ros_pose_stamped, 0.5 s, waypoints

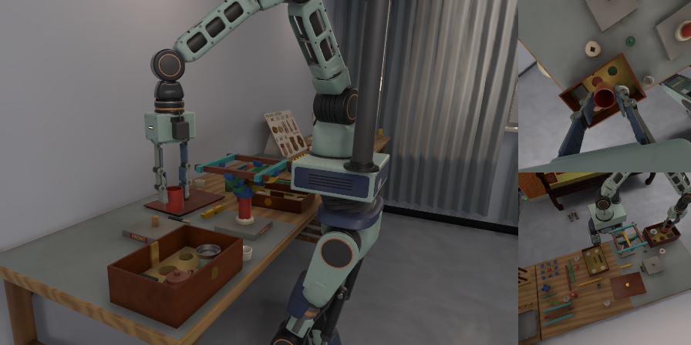R 288 426 1014, -1 -1 -100, -30 -95 1, 43. Base. Camera -245 1054 1273, 43 -87 -25, -89 -45 3
pose: {position: {x: 0.2876, y: 0.4259, z: 1.0141}, orientation: {x: 0.988, y: -0.154, z: -0.003, w: 0.007}}
gripper: {position: 0.0427}
base: {forward: 0.0000, left: 0.0000, turn_left: 0.000}

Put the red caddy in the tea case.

pose: {position: {x: 0.2864, y: 0.4594, z: 0.9099}, orientation: {x: 0.989, y: -0.148, z: -0.001, w: 0.003}}
gripper: {position: 0.0333}
base: {forward: 0.0000, left: 0.0001, turn_left: 0.000}
